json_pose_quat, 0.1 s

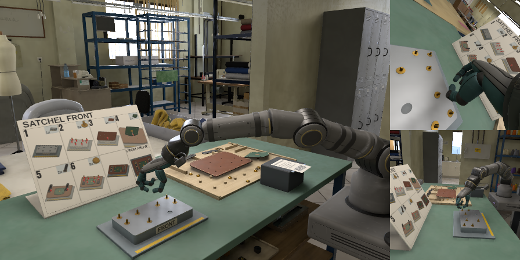R 494 518 67, 2 9 -100, 82 57 7, 3, tips 15 28 90, 15 50 91, 6 36 62. Base. Camera -171 975 450, 70 -67 -24, -69 -72 -1
{"arm": {"position": [0.494, 0.518, 0.067], "rotation": [0.011, -0.463, -0.885, -0.047], "gripper": 0.003, "thumb": [0.015, 0.028, 0.090], "index": [0.015, 0.050, 0.091], "middle": [0.006, 0.036, 0.062]}, "base": [0.000, 0.000, 0.000]}

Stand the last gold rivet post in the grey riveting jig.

{"arm": {"position": [0.540, 0.475, 0.067], "rotation": [0.026, -0.546, -0.835, -0.059], "index": [0.015, 0.052, 0.092]}}
